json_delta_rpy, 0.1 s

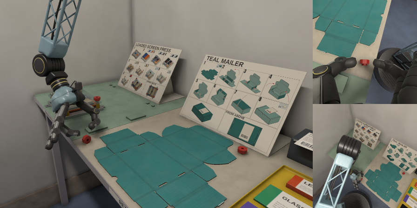R 365 -277 46, -42 -50 -76, -78 62 2, 40, tips 0 -33 158, 30 124 157, 0 31 160, -30 121 160. Base. Camera -362 -499 435, 93 -3 -37, -3 -100 1

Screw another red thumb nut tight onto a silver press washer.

{"arm": {"position": {"x": 0.2, "y": 0.4, "z": 0.1}, "rotation": {"roll": 4.1, "pitch": -3.7, "yaw": -0.4}, "grip": 0.27}}
